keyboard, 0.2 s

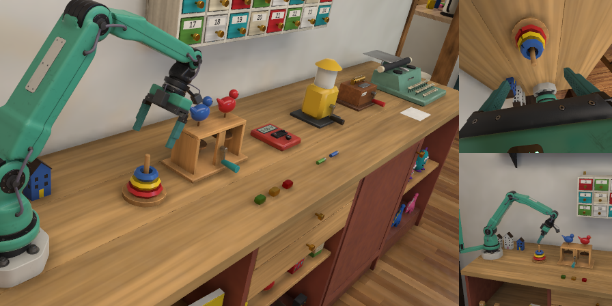R -108 575 1151, -29 88 -37, 79 0 -62, 110. Camera 1636, 7 46 89, 99 -16 0

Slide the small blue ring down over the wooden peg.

> r2
